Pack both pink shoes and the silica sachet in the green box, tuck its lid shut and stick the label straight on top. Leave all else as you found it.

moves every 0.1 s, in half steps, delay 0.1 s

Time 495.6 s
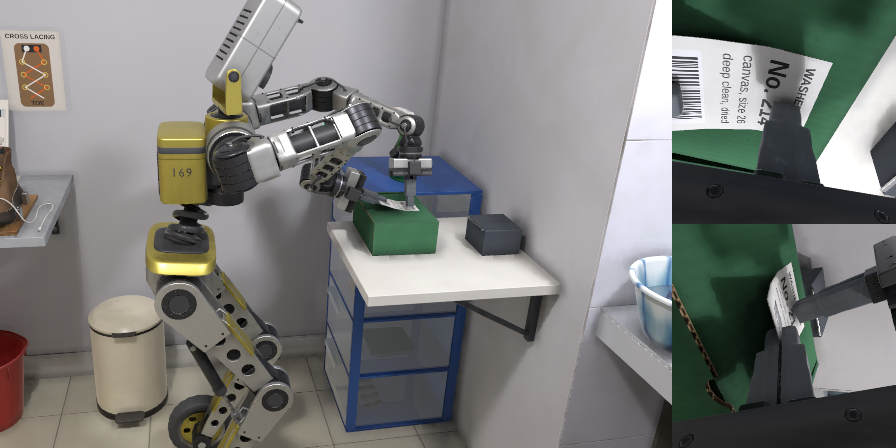C522 R540656677592534519533406507000e516589620 L558659679505596474598500521000e494594730

hold
hold
R494500500
R480492497
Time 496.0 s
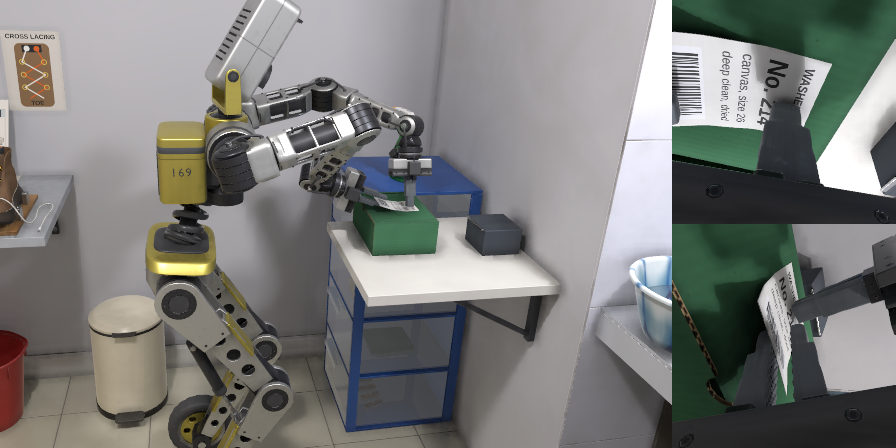C522 R539656677592534519533406507012e516589620 L558659679506596474598500521000e494594730

R466486492500500502500
R467482482498500508500
R479480471497500514500
R494476456495502522500
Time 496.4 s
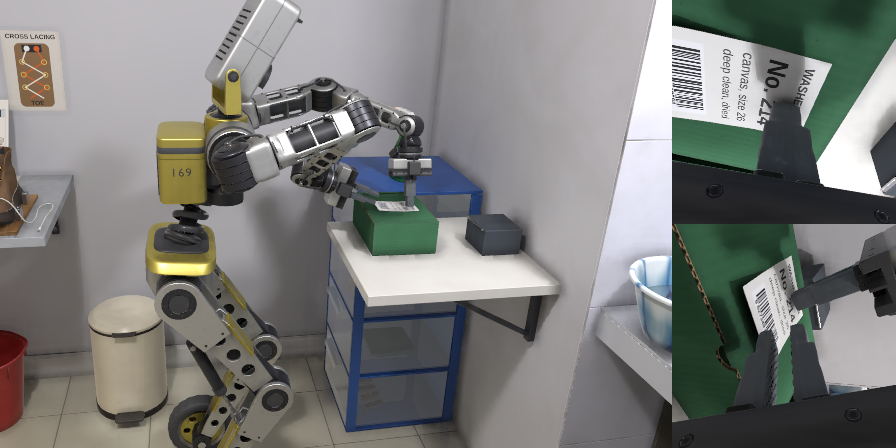C522 R533652673590539519538408508012e516586617 L558659679506596474598500521000e494594730

R507474446494502530514 L500506500
R517474435494500534500e508454385 L500492500
R522478427494498536525e500460374 L494480498
R528480418494500536500 L466480492
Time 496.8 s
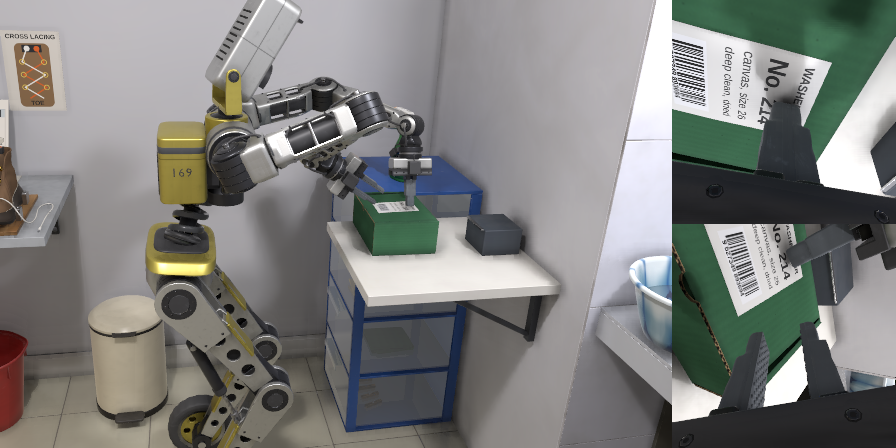C522 R536646660578561516560421512048e518577594 L557657679505596474598500521000e493593730

R534484414492500534521 L439496487
R534486412492500534500 L452516492
R536484412492500534520 L482528499
R534484412494500534500 L498522500
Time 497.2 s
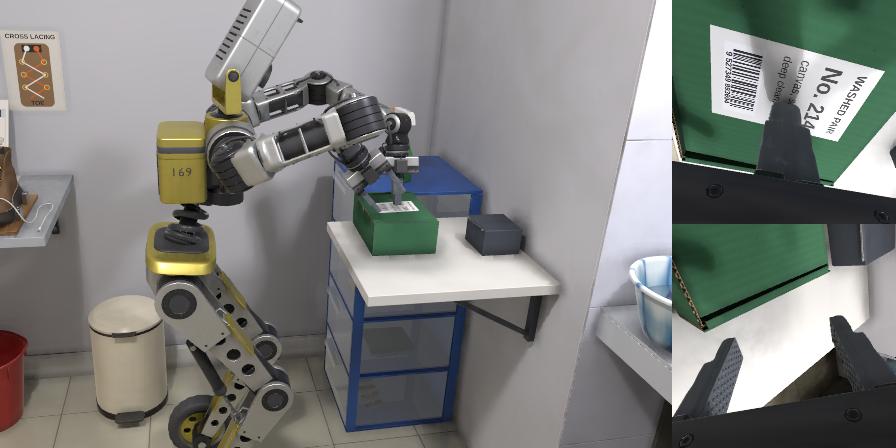C522 R543643641559580512578440516090e513576566 L548659677506596474598500521000e490591735

R532484416494500532510 L500508500
R527488433493500526500
R520492451495500520500e480504469 L500506500
R511496473 L500492500
